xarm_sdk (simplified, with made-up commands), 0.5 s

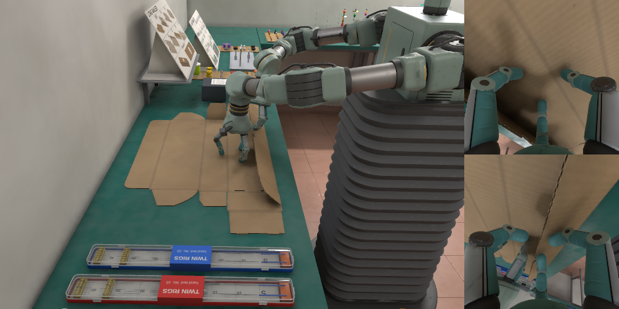R 505 -109 852, 19 34 -92, -96 28 -9, 40, tips 0 -31 133, 19 10 127, -27 15 132. L 566 7 818, 5 -1 -100, 100 0 5, 71, tips 0 43 145, 38 -21 146, -39 -21 146. Base. Camera 582 1081 1436, -1 -86 -50, -100 -1 2
right.set_servo_cartesian([504.8, -109.1, 852.1, -174.1, 21.9, -103.9])
right.set_gripper_position(238)
right.move_thumb(0.0, -31.1, 132.8)
right.move_index(19.1, 9.6, 127.2)
right.move_middle(-27.0, 15.4, 132.4)
left.set_servo_cartesian([566.1, 7.5, 818.2, 176.9, 0.4, 90.1])
left.set_gripper_position(426)
left.move_thumb(0.0, 43.0, 145.1)
left.move_index(38.1, -20.9, 145.5)
left.move_middle(-39.1, -20.9, 146.0)
base.move(0.0, 0.0, 0.0)

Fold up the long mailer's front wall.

right.set_servo_cartesian([505.9, -108.2, 850.2, -174.2, 21.1, -104.1])
right.set_gripper_position(286)
right.move_thumb(0.0, -30.6, 132.8)
right.move_index(30.7, 15.0, 136.1)
right.move_middle(-26.4, 15.3, 132.3)
left.set_servo_cartesian([562.4, 10.3, 803.7, 176.7, -0.1, 90.0])
left.set_gripper_position(421)
left.move_index(35.4, -24.4, 147.7)
left.move_middle(-32.7, -29.2, 146.8)
base.move(-0.1, 0.1, 0.0)
